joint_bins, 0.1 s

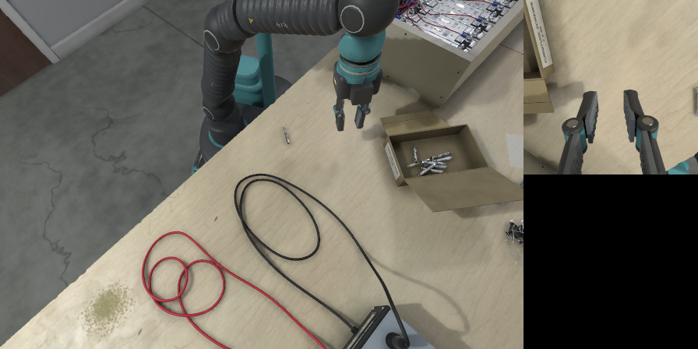R joints -68 16 51 -3 107 43, 267 475 89, 8 9 -99, 41 -91 -5, 26. Torso joints 84. Camera 648 471 592, -38 -23 -90, -34 94 -10

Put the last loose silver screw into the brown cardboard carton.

134 118 143 129 126 117 69 128
